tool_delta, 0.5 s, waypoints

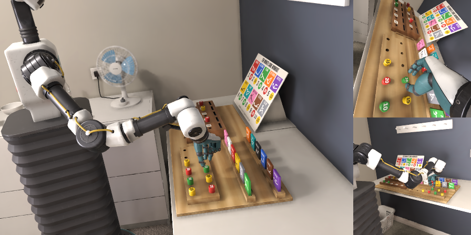R 31 591 965, 0 100 0, 44 0 90, 30, tips 15 24 124, 24 69 125, 7 69 126, -10 40 66, -21 39 59. Base. Camera 1574, -5 39 92, 99 12 0

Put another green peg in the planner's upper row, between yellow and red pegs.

R500500508500500500500t500500500i500500500l500500500 B500500500
